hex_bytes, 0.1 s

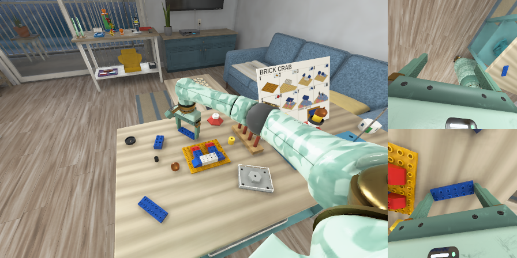R -28 484 526, 0 100 0, -78 0 62, 95. L -553 217 56, 0 100 0, 83 0 56, 110. Base. Camera 1280, 0 67 74, 100 0 0

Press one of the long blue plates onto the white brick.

8008008008008008003AE800800800800800800000800800800
